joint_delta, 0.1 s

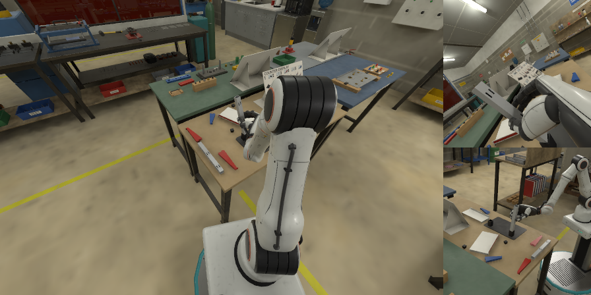R joints 14 23 135 24 -70 88, 699 -120 188, 90 32 -31, 38 -91 18, 19, tips 21 47 175, 33 87 177, 9 87 177, -14 61 79, -31 60 72. Torso joints 493. Base. Head -11 49. Camera 18 141 756, 64 -13 -76, -20 -98 0

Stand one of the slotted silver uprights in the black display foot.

R507505501491490528486t504532488i498484495m499485494r500500500l501500500 B500500500
